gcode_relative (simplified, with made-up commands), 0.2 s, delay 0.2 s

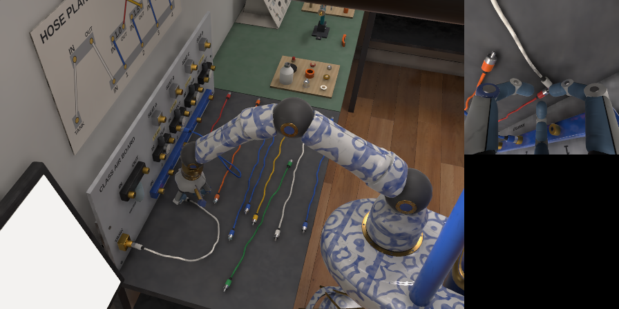R 664 106 836, 26 -14 -96, 87 46 17, 27, tips 0 -22 132, 18 11 132, -19 11 132. Base. Camera 30 853 2029, 37 -58 -72, -85 -52 -1

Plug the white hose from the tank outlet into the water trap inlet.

G91 G1 X1.8 Y0.0 Z-5.5 A0.0 B0.0 C0.8 S27.0
